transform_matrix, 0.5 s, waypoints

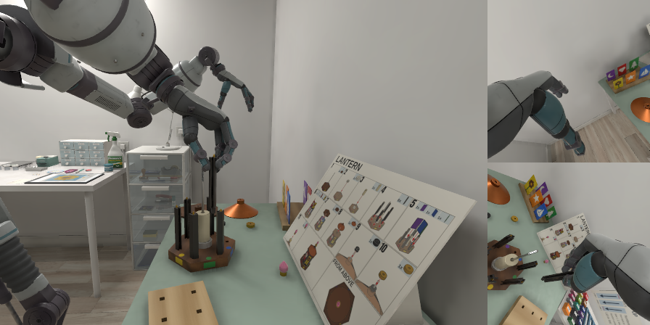R 630 -157 265, 17 -43 -89, 94 34 1, 4, tips 21 45 153, 33 69 155, 8 70 154. L 701 502 398, 0 0 -100, -100 0 0, 119, tips 21 14 152, 30 -130 154, 6 -130 154. Base. Camera 657 -726 371, 7 98 -18, 100 -7 2
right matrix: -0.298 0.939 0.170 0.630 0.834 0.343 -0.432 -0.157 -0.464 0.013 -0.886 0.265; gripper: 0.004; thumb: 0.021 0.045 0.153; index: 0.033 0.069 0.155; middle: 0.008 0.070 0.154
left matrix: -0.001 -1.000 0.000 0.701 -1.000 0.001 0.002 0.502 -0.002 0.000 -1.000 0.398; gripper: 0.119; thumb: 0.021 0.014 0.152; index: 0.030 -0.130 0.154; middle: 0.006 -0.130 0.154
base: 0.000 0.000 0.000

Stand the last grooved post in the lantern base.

right matrix: -0.291 0.941 0.174 0.656 0.842 0.338 -0.420 -0.061 -0.454 0.024 -0.891 0.246; gripper: 0.000; thumb: 0.022 0.060 0.148; index: 0.032 0.061 0.152; middle: 0.008 0.064 0.151
left matrix: -0.001 -1.000 0.001 0.701 -1.000 0.001 0.000 0.502 0.000 -0.001 -1.000 0.398
